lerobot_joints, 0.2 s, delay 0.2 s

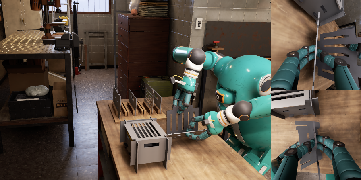R joints 129 12 -69 66 -96 91 -8, 501 196 141, 29 10 -95, 1 -99 -10, 0, tips 0 -7 144, 12 6 146, -12 6 146. L joints 55 115 -46 129 -52 16 -58, 475 263 70, 54 -58 -62, 8 -69 72, 0, tips 0 7 144, 12 -6 146, -12 -6 146. Torso joints 408. Base. Camera 952 1127 571, -25 -91 -32, -97 26 3
{"right_j1.pos": 129.4, "right_j2.pos": 12.0, "right_j3.pos": -68.5, "right_j4.pos": 66.1, "right_j5.pos": -95.9, "right_j6.pos": 90.7, "right_j7.pos": -7.5, "right_grip.pos": 0, "right_thumb_x.pos": 0.0, "right_thumb_y.pos": -7.3, "right_thumb_z.pos": 143.9, "right_index_x.pos": 11.5, "right_index_y.pos": 5.9, "right_index_z.pos": 145.9, "right_middle_x.pos": -11.5, "right_middle_y.pos": 6.5, "right_middle_z.pos": 146.1, "left_j1.pos": 55.0, "left_j2.pos": 114.5, "left_j3.pos": -45.7, "left_j4.pos": 129.0, "left_j5.pos": -51.7, "left_j6.pos": 16.3, "left_j7.pos": -58.4, "left_grip.pos": 0, "left_thumb_x.pos": 0.0, "left_thumb_y.pos": 7.4, "left_thumb_z.pos": 144.4, "left_index_x.pos": 11.5, "left_index_y.pos": -6.0, "left_index_z.pos": 146.1, "left_middle_x.pos": -11.5, "left_middle_y.pos": -6.1, "left_middle_z.pos": 146.1, "t1.pos": 407.7, "forward.pos": 0.0, "left.pos": 0.0, "turn_left.pos": 0.0}

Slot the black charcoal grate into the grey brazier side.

{"right_j1.pos": 118.5, "right_j2.pos": 26.5, "right_j3.pos": -64.1, "right_j4.pos": 87.3, "right_j5.pos": -99.1, "right_j6.pos": 79.0, "right_j7.pos": 0.9, "right_grip.pos": 0, "right_thumb_x.pos": 0.0, "right_thumb_y.pos": 20.0, "right_thumb_z.pos": 126.1, "right_index_x.pos": 11.5, "right_index_y.pos": -16.8, "right_index_z.pos": 133.1, "right_middle_x.pos": -11.5, "right_middle_y.pos": -16.9, "right_middle_z.pos": 133.0, "left_j1.pos": 55.1, "left_j2.pos": 114.6, "left_j3.pos": -45.7, "left_j4.pos": 129.0, "left_j5.pos": -51.3, "left_j6.pos": 16.2, "left_j7.pos": -58.6, "left_grip.pos": 0, "left_thumb_x.pos": 0.0, "left_thumb_y.pos": -20.4, "left_thumb_z.pos": 126.4, "left_index_x.pos": 11.5, "left_index_y.pos": 17.0, "left_index_z.pos": 133.0, "left_middle_x.pos": -11.5, "left_middle_y.pos": 18.8, "left_middle_z.pos": 131.2, "t1.pos": 407.7, "forward.pos": -0.1, "left.pos": -0.2, "turn_left.pos": 0.0}
